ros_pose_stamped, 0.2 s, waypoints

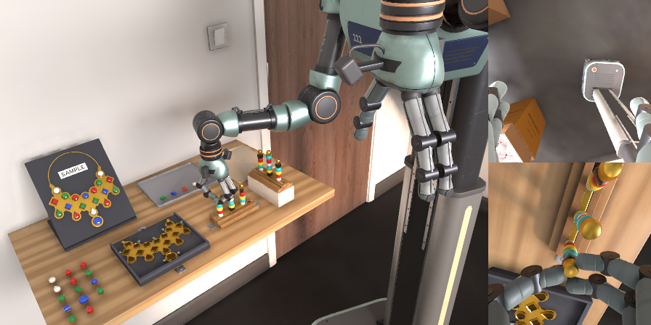R 472 -202 79, 0 0 -100, -69 73 0, 3, tips 0 -12 129, 12 14 131, -12 3 128. L 349 385 495, 0 0 -100, 0 -100 0, 126, tips 0 75 145, 12 -74 147, -12 -74 147. Base. Camera 630 745 739, -22 -84 -49, -95 29 -8
right_pose: {position: {x: 0.4718, y: -0.2025, z: 0.0787}, orientation: {x: 0.369, y: -0.930, z: 0.001, w: 0.000}}
right_gripper: {position: 0.0035}
right_thumb: {thumb_x: 0.0000, thumb_y: -0.0123, thumb_z: 0.1289}
right_index: {index_x: 0.0115, index_y: 0.0135, index_z: 0.1308}
right_middle: {middle_x: -0.0115, middle_y: 0.0031, middle_z: 0.1276}
left_pose: {position: {x: 0.3493, y: 0.3848, z: 0.4953}, orientation: {x: 1.000, y: 0.000, z: -0.001, w: 0.000}}
left_gripper: {position: 0.1261}
left_thumb: {thumb_x: 0.0000, thumb_y: 0.0751, thumb_z: 0.1454}
left_index: {index_x: 0.0115, index_y: -0.0741, index_z: 0.1465}
left_middle: {middle_x: -0.0115, middle_y: -0.0741, middle_z: 0.1465}
base: {forward: 0.0000, left: 0.0000, turn_left: 0.000}

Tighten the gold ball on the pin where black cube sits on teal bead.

right_pose: {position: {x: 0.4718, y: -0.2027, z: 0.0789}, orientation: {x: 0.369, y: -0.929, z: 0.001, w: 0.000}}
right_gripper: {position: 0.0000}
right_thumb: {thumb_x: 0.0000, thumb_y: -0.0051, thumb_z: 0.1249}
right_index: {index_x: 0.0115, index_y: 0.0026, index_z: 0.1259}
right_middle: {middle_x: -0.0115, middle_y: 0.0007, middle_z: 0.1274}
left_pose: {position: {x: 0.3493, y: 0.3847, z: 0.4953}, orientation: {x: 1.000, y: 0.000, z: -0.001, w: 0.000}}
base: {forward: 0.0001, left: 0.0000, turn_left: 0.000}
